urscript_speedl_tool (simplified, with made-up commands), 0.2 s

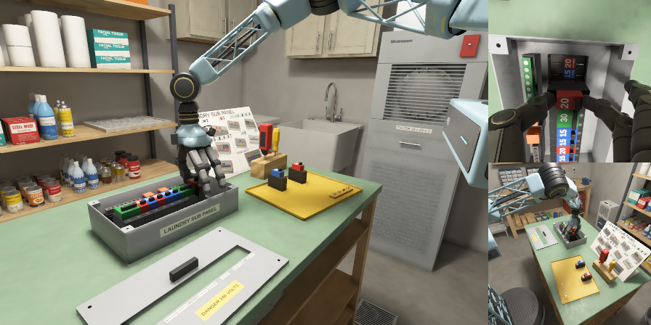R -152 318 808, 5 100 -6, 74 -8 -67, 40, tips 0 -35 176, 30 95 176, 0 28 176, -30 95 176. Camera 424, 0 31 95, 100 -1 0

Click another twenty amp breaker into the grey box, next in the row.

speedl(in_tool([-0.001, 0.000, 0.033, 0.00, 0.00, 0.00]), a=5)
rq_move(222)
set_thumb([0.000, 0.000, 0.000])
set_index([0.000, 0.000, 0.000])
set_middle([0.000, 0.000, 0.000])
set_ring([0.000, 0.000, 0.000])
